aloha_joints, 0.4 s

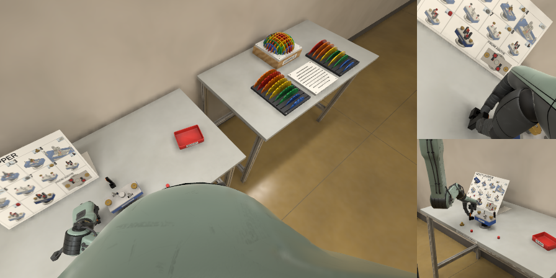R joints -70 6 82 -31 -61 53, 335 468 62, 4 2 -100, 90 43 5, 1, tips 19 41 148, 22 69 150, 8 54 76, -13 51 67. Torso joints 842. Base. Camera 98 -10 988, 53 -8 -85, -15 -99 0
[-1.222, 0.098, 1.434, -0.539, -1.059, 0.931, 0.01, 0.019, 0.041, 0.148, 0.022, 0.069, 0.150, 0.008, 0.054, 0.076, -0.013, 0.051, 0.067, 0.842, 0.000, 0.000, 0.000]

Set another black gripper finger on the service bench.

[-1.222, 0.099, 1.432, -0.540, -1.059, 0.931, 0.07, 0.019, 0.034, 0.148, 0.021, 0.076, 0.150, 0.008, 0.054, 0.077, -0.013, 0.051, 0.068, 0.842, 0.000, 0.000, 0.000]
